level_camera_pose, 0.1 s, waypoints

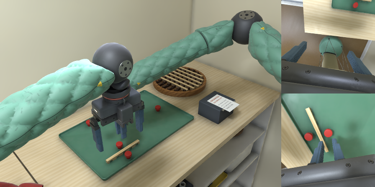R -100 692 802, 0 100 1, -59 0 81, 23. L -70 472 536, 0 100 0, 81 0 59, 110. Camera 769, -2 54 84, 100 4 0
R475673450500600501441500581023 L482618384500600500581500559110

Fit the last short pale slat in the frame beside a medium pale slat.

R469675440500600500434500575023 L483618384500600500581500559110
